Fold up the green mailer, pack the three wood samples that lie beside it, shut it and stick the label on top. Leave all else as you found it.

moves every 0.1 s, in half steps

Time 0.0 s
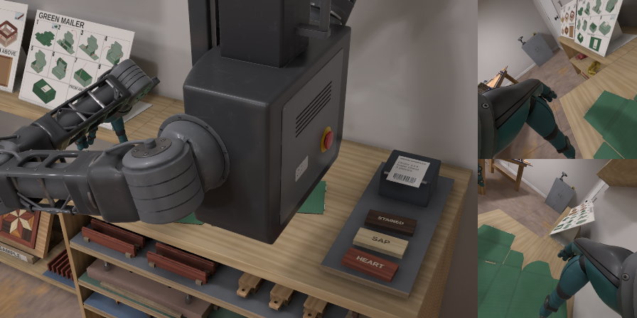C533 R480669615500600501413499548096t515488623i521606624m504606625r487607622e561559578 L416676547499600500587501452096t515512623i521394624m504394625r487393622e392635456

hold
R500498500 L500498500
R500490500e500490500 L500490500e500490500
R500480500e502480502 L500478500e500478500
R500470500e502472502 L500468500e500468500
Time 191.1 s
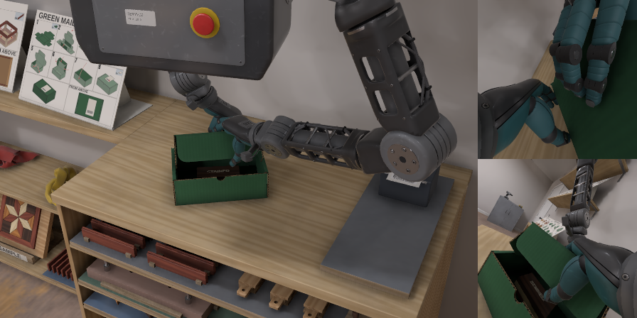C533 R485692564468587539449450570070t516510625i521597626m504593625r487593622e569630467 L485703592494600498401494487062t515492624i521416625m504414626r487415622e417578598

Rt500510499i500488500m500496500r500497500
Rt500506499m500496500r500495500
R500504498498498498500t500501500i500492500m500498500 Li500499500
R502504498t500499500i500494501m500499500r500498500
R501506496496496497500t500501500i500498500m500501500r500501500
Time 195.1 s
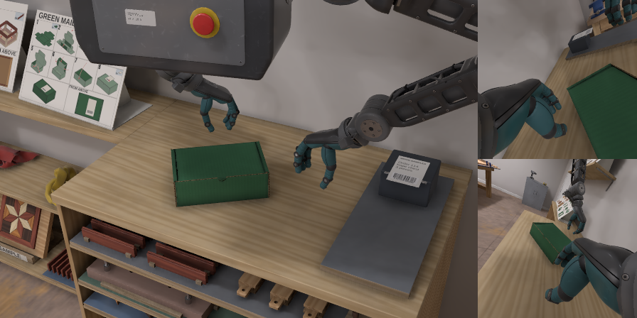C533 R534684522482598498436490576056t515512624i521582625m504585625r488584622e611579465 L480690596506600497402505479029t515476624i521431625m504432625r487434622e399573597

R519502459t500503500i500498500m500499500r500499500 L496494502500498500500t500496500i500504500
R519500463496498502500t500499500i499500500m500497500 L496494501i500501500
R517500460i500501500m500497500 L496496501t500493498i500504499m500502499
R518500469498500502500t500502500i500499500m500500501r500498500 L498496502500498498500t500499500i499500500m500501500r500503500
R512502468t500507500i500496500m501500500 L498496500t500496499i500502500m500502499
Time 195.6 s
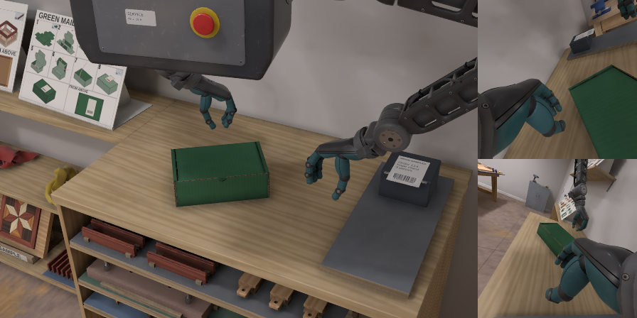C533 R539684512479598495435490575054t515513624i521581625m504583625r488582622e612572462 L480689596506600497403505478018t516469623i521436625m504436625r487435622e398572597

R513502474498500502500t500502500i500498500m500499500 L498496498t499499501i500502501m500501500
R515500474t500498500i500501500m500497500 Lt500498500i500501500m500501500
R513500476498500502500 L498498500t501492498i500505499m500503500
R511500474 L498496500t500498500i500502500m500501500
R511500476498500502500 L498496500500500498500t500495498i500504499m500501499
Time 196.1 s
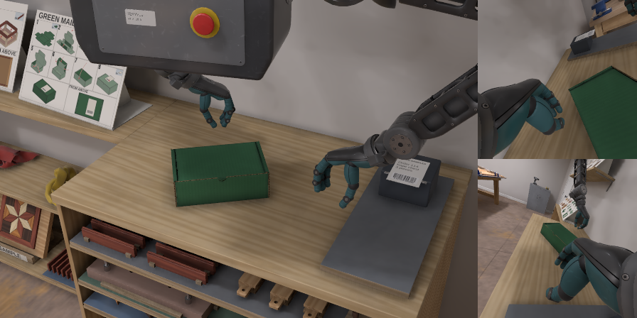C533 R542684506477597494434490575051t515514624i521580625m504580626r488581622e612568460 L479688596507600497403506478009t516464623i521439625m504439625r487437622e397571597

R511500474498498502500 L498496500t499505502i500499501m500499501
R516500466499500504500t500502500i500499500m500499500r500498500 L496496501500498498500t500503501i500499500m500499500r500503500
R535502445501502506500t500507499i500496500m500498499 L496492502t500498500i500501500m500501500
R554502435505506507500t500501500i500499500m500499500r500497500 L494490499498498498500t500498500i500502500m500502500r500505500
R562504452513512508500t500505500i500497500m500497500 L494488497498496498500t500497499i500502500m500501500r500503500
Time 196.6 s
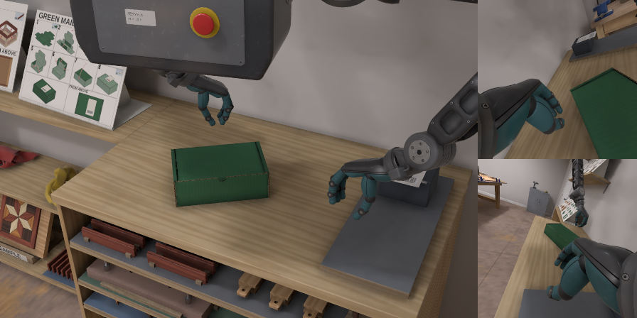C533 R550684494473596495436486576045t515518624i521578625m504579625r488579622e615561468 L478686596509600496403507476009t515464624i521440625m504439625r487441622e394571596

R562506478521516507500t500499500i500500501m500501500r500498500 L492488497499496496500t500498501i500504500m500504500r500505500
R555510505525518507500t500505500i500497500m500499500 L492490499499498496500i500504500m500505500r500505500
R547514524527520505500t500499500i500499500r500498500 L494492497t500498501i500504500r500505500
R541516535529524502500t500504500i500497500m500498500r500499500 L498494498500498498500t500496500i500504500m500505500r500504500
R537516538528526500500t500499500i500499500m499500500r500499500 Lt500495500i500504500m500505500
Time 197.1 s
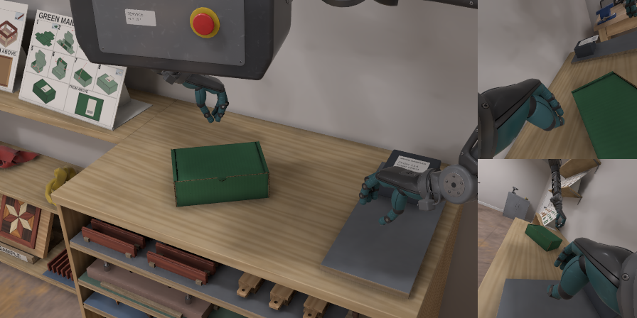C533 R564687497469592523452464580042t515520624i521576626m504577625r488576622e613566461 L477684596511599496404510474001t515461625i521446625m504445625r487448622e390570595

R531516536526526501500t500504500i500497500m500499500 Lt500498500i500502500m500499500
R527514539526526501500t500499500i500499500r500499500e479546462 Lt500493498i500504499m500501499
R525514539526526499500m500497500 Lt501487495i499508497m500503498
R521514538526528499500r500499500 Lt502483493i499510496m500506498
R519514536524530501500m500498500 Lt501493498i500505498m500502500
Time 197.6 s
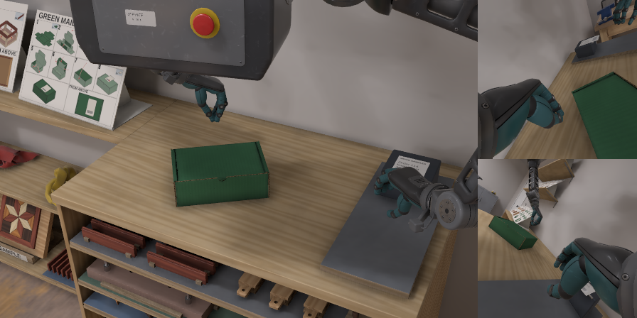C533 R572690508479583551471444578039t515520624i521574626m504575625r488575622e606578451 L477684595511599496404510474000t515456623i521447625m504449624r487449622e389570595

R517512536522530501500t500501500i500499500m501500500r500499500 Lt501498500i500503499m500500501
R517512536522532499500t500500501i500500499m500499500 Lt501499499i500502499
R516512534522532499500t500501500i500499500r500499500
R514512532522530501500 Li500503499
R514510532522530501500t500502499i500501500 Lt500497499
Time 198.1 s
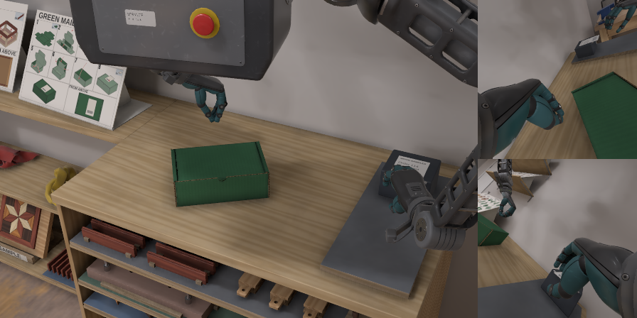C533 R577693518496570572493428569037t515521624i521573625m504573625r488574622e595593442 L477684595511599496404510474000t515457623i521447625m504449625r487449622e389570595

R512510533522530499500t499500500i501500500
R510510531520530499500t500501500i500499500r500499500
R510510531520530501500t500499500i500499500m500499500
R509508525518528502500
R504506514510516501500 Lt501496499i499503499
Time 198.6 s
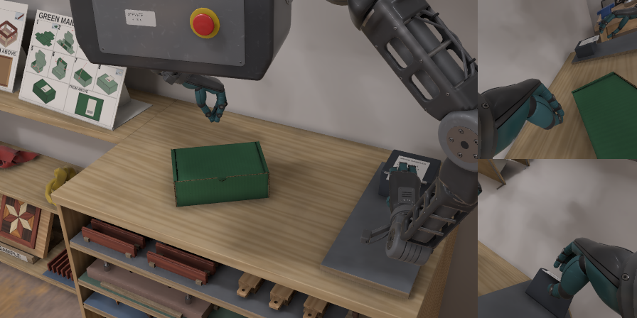C533 R581695526517555582511416554036t515521624i521572625m504573625r488573622e582608440 L476684595511599496404510474000t515457624i522448625m504449625r487449622e389570595

hold
hold
hold
hold
L501500496498502500500
